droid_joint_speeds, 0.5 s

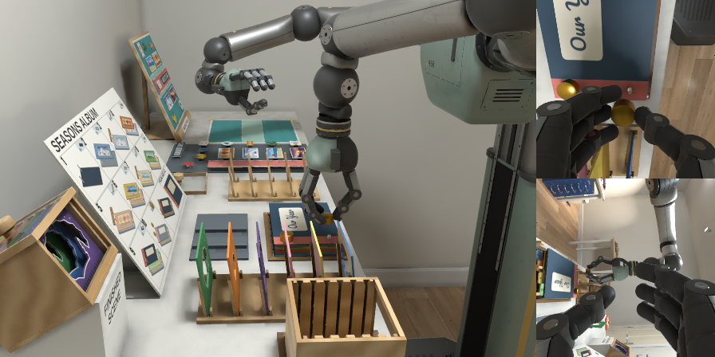R joints 89 33 -106 63 -58 96 17, 530 -91 230, -55 84 -1, -1 0 100, 20, tips 0 -20 145, 23 18 146, 0 18 147, -23 18 147. L joints 115 55 -119 124 -75 6 151, 436 276 85, 1 0 -100, -100 9 0, 20, tips 0 17 145, 23 -13 145, 0 -21 147, -23 -13 145. Torso joints 725. Base. Camera 628 1124 471, -9 -93 -35, -100 9 1

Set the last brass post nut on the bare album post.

[0.00, 0.00, 0.01, 0.01, -0.01, -0.01, 0.00, 0.84, 0.000, 0.000, 0.000, 0.000, 0.000, 0.000, 0.000, 0.000, 0.000, 0.000, 0.000, 0.000, -0.01, 0.03, -0.01, 0.02, 0.00, -0.02, -0.01, 0.96, 0.000, 0.000, 0.000, 0.000, 0.000, 0.000, 0.000, 0.000, 0.000, 0.000, 0.000, 0.000, 0.000, 0.000, 0.000, 0.000]
